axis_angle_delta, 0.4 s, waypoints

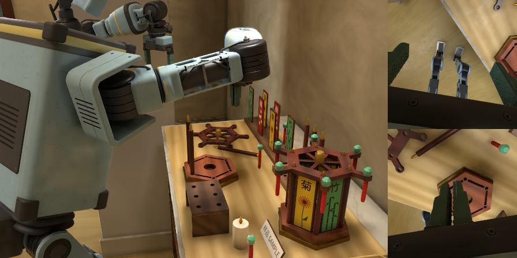R 563 -214 235, -1 -1 -100, -5 -100 1, 5. L 491 87 330, 0 0 -100, 0 -100 0, 110. Base. Camera -462 -937 683, 68 61 -40, 66 -75 -3

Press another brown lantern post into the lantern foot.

right position: 3.1 0.4 -4.3; rotation: -0.01 -0.01 -1.00 26.9; gripper: 4.0
left position: 0.0 0.0 0.0
base: 0.0 0.0 0.0
